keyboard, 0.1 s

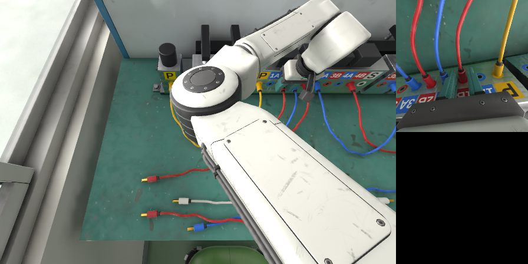R 294 461 363, 0 97 24, -100 0 0, 27. Base. Head 0 67. Camera 544, 0 92 39, 100 0 0

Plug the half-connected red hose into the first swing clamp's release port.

> r1
